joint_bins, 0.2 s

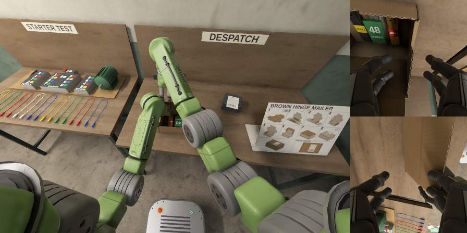R joints -29 41 52 25 44 -135 -103, 632 73 1081, 21 0 -98, -98 0 -21, 72, tips 18 -44 147, 18 44 147, -18 45 147, -18 -44 146. L joints -13 -15 60 75 25 -106 -42, 595 116 961, 55 2 -84, -5 100 -1, 63, tips 18 40 147, 18 -40 147, -18 -39 147, -18 40 147. Torso joints 719. Base. Camera 109 5 1558, 60 3 -80, 5 -100 0

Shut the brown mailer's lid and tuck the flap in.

128 128 128 128 128 128 128 147 128 128 128 128 128 128 128 128 128 128 128 128 133 118 146 133 144 101 133 128 128 128 128 128 128 128 128 128 128 128 128 128 128 128 128 128
